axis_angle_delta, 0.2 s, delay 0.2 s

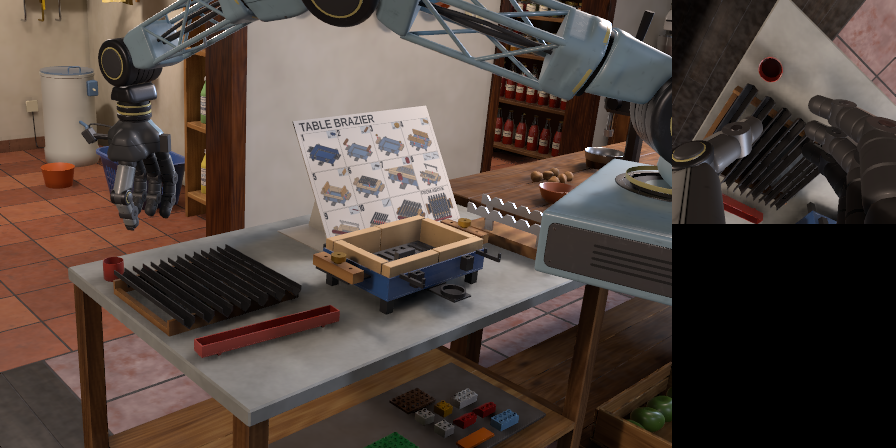R 933 168 137, 0 -5 -100, 32 -95 4, 47, tips 0 -37 176, 30 35 178, 0 34 178, -30 34 178. Base. Camera -73 1109 599, 49 -80 -33, -84 -54 5

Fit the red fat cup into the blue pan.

position: 4.2 3.1 -4.3; rotation: 0.09 -0.07 -0.99 8.4; gripper: 4.8; thumb: 0.0 0.0 0.0; index: 0.0 0.0 0.0; middle: 0.0 0.0 0.0; ring: 0.0 0.1 0.0
